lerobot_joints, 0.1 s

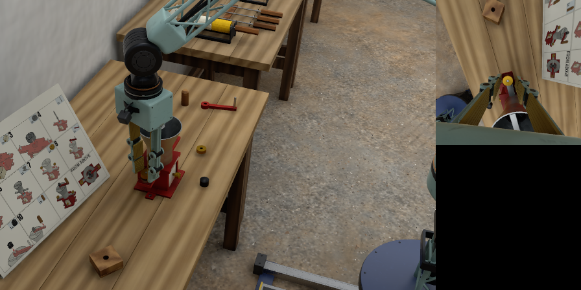R joints -27 61 71 0 48 139, 897 436 124, 0 0 -100, 92 -38 0, 42. Torso joints 222. Camera 446 1470 1078, 20 -77 -61, -95 -29 6
{"j1.pos": -26.6, "j2.pos": 61.3, "j3.pos": 70.5, "j4.pos": 0.2, "j5.pos": 48.4, "j6.pos": 138.9, "grip.pos": 24, "t1.pos": 221.8}

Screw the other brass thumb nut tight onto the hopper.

{"j1.pos": -26.7, "j2.pos": 61.1, "j3.pos": 70.8, "j4.pos": 0.3, "j5.pos": 48.3, "j6.pos": 138.8, "grip.pos": 24, "t1.pos": 221.8}
